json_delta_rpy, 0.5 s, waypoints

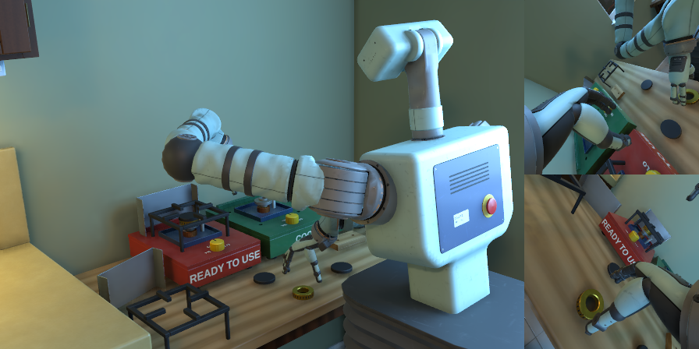R 344 81 60, 3 0 -100, 97 26 3, 81, tips 13 -8 104, 20 86 105, 5 87 106. L 515 112 253, -1 -3 -100, 13 99 -3, 50, tips 13 -8 104, 20 -71 105, 6 -71 106. Base. Camera -661 1021 724, 74 -61 -28, -64 -76 -4

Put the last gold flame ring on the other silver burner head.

{"right": {"position": {"x": -0.9, "y": -1.1, "z": -21.9}, "rotation": {"roll": 0.5, "pitch": 0.5, "yaw": 0.0}, "grip": 0.88, "thumb": {"thumb_x": 0.0, "thumb_y": 6.0, "thumb_z": 0.0}, "index": {"index_x": 0.0, "index_y": -4.0, "index_z": 0.0}, "middle": {"middle_x": 0.0, "middle_y": -4.9, "middle_z": -0.6}}, "left": {"position": {"x": -0.2, "y": 0.1, "z": 0.1}, "thumb": {"thumb_x": 0.0, "thumb_y": -0.1, "thumb_z": 0.0}, "index": {"index_x": 0.0, "index_y": -0.2, "index_z": 0.0}, "middle": {"middle_x": 0.0, "middle_y": 0.2, "middle_z": 0.0}}, "base": {"forward": 0.0, "left": 0.1, "turn_left": 0.0}}
